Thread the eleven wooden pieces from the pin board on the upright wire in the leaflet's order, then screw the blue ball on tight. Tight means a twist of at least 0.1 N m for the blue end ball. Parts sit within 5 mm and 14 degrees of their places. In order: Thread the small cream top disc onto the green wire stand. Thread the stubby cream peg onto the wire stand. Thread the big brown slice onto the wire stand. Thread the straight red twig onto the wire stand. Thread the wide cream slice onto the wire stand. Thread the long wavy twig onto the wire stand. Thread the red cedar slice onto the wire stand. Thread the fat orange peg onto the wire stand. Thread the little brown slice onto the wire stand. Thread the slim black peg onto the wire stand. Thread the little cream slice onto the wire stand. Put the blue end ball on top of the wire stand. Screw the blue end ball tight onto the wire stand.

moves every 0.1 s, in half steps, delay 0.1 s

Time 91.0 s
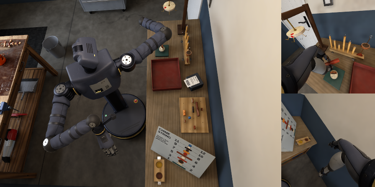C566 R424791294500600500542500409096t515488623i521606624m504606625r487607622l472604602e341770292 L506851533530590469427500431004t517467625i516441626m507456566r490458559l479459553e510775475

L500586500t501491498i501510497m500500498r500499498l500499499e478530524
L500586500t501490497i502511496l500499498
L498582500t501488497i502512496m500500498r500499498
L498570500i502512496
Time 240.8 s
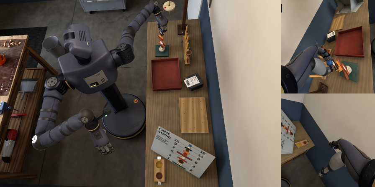C566 R424766294500600500542500409096t515488623i521606624m504606625r487607622l472604602e341746292 L507833533500600500439500579023t517472624i524435625m507433625r490458556l478458550e445790495

L500500500500488500500t499502500i500498500r500501507l501502506
L500500500500476500500l500501503
L500500500500456500500t499501500r500500504l501502503
L498500500500428500500i499499500l501501503
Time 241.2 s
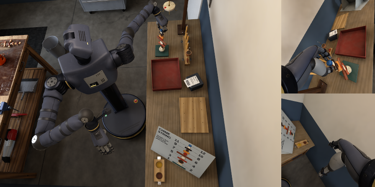C566 R424766294500600500542500409096t515488623i521606624m504606625r487607622l472604602e341746292 L507833533500600500428500569026t516474624i524433625m507432625r490460563l478460556e441794492

L498500500500410500500r500500502e443558454
L499498498500404500500
L500498498500402500500l500500501
L502500499500402500500e474548446
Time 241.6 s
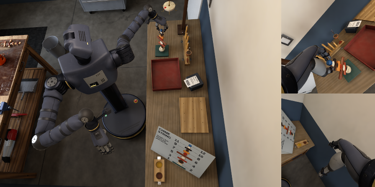C566 R423766294500600500542500409096t515488623i521606624m504606625r487607622l472604602e341746292 L506833533499600500400499508027t515474624i523432625m507432625r490459566l479461559e429806482

L502502499500402500500
L502502500500402500500e511544453
L500502500500404500500
L502500500500404500500
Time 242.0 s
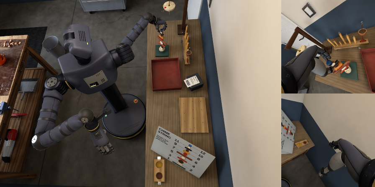C566 R423766294500600500542500409096t515488623i521606624m504606625r487607622l472604602e341746292 L506833532500600500422500438027t515474624i523432625m507432625r490459566l479461559e430815471

L502500500500402502500
L502500500500402502500
L502500500500410502500t500496500i500504500m500504500
L500502498500434502500
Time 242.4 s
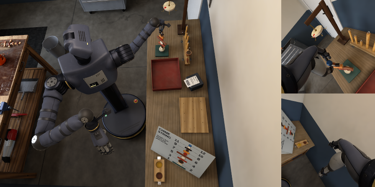C566 R423766294500600500542500409096t515488623i521606624m504606625r487607622l472604602e341746292 L506833533501600500484500401027t515474624i523432625m507432625r490459566l479461559e445821466

L500502498499458504500t500496500i500504500m500504500
L500500500499478504500t500496500i500504500m500503500
L500500500500492502500t500498500i501500500m499500500
L498502500500500500500t501494498i500501499m500502499r500500499l500499499
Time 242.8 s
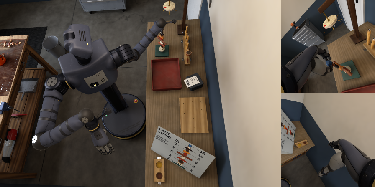C566 R424766294500600500542500409096t515488623i521606624m504606625r487607622l472604602e341746292 L507833532500600500513500401018t515470624i523438625m507437625r490459566l479461559e450821466

L500500500498512500500t501489496i499503498m500504498r500500497l501500497
L500500500498526501500t501490497i499503499l501499497
L500500502500544500500t501490498i499504500m500505499r500500497
L500500502500572498500t500491498r500500497l500500498
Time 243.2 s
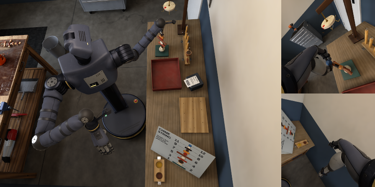C566 R424766294500600500542500409096t515488623i521606624m504606625r487607622l472604602e341746292 L507833532499600499499499400015t516468623i523438624m506438624r490460563l479461556e446821466

L500500502500590500500t500489497i500504499l500500498
L500500502500596500500m500504498r500500497l500500498
L500500502499598498500t500487496i500506498m499506497l500499498
L500500500499600498500i499505499m499506498r500499497l500499498e455464534
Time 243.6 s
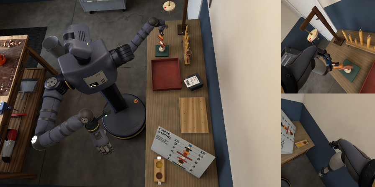C566 R423766293500600500542500409096t515488623i521606624m504606625r487607622l472604602e341746292 L506833532499600500436499423015t516468624i524439625m506438624r490460560l479460554e431815472

L502500500500598498500
L501500502500598498500
L501500502499598498500t499487496r500499498l500499499e513452550
L501500502499598498500e536458548
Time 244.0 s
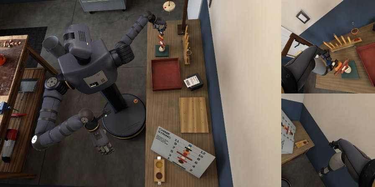C566 R423766293500600500542500409096t515488623i521606624m504606625r487607622l472604602e341746292 L506833532499600500401499487014t516468624i523439625m505439625r490459557l478459552e428805482

L502500500498598500500e559462545
L502500500500600500500
L502500500500590500500
L502500500498566500500
